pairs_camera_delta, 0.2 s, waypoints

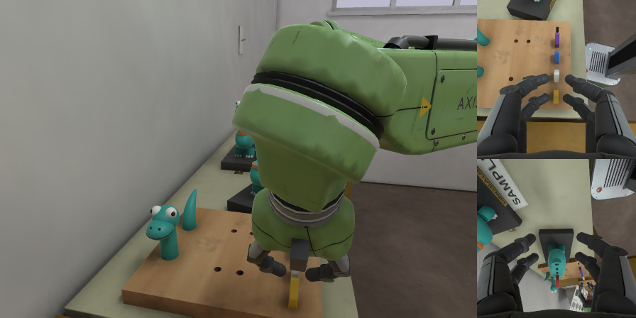R 168 -79 804, -21 98 -1, 85 18 -50, 64, tips 18 -40 146, 18 40 147, -18 40 147, -18 -40 146. L 72 120 375, 12 59 80, 98 8 -20, 24, tips 18 20 146, 18 -19 146, -18 -19 147, -18 19 146. Base. Camera 299, 1 -95 -33

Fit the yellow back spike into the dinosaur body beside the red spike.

R: position x=+0 y=+0 z=+0 rotation rx=+0.6 ry=+0.2 rz=-0.3 grip=-1 thumb thumb_x=+0 thumb_y=+0 thumb_z=+0 index index_x=+0 index_y=-1 index_z=-1 middle middle_x=+0 middle_y=-1 middle_z=-1 ring ring_x=+0 ring_y=+0 ring_z=+0 | L: position x=-1 y=+14 z=+6 rotation rx=-0.2 ry=+0.1 rz=-0.1 grip=-4 thumb thumb_x=+0 thumb_y=+0 thumb_z=+0 index index_x=+0 index_y=+1 index_z=+0 middle middle_x=+0 middle_y=+2 middle_z=+0 ring ring_x=+0 ring_y=-1 ring_z=+0 | base forward=+0 left=+0 turn_left=+0.0
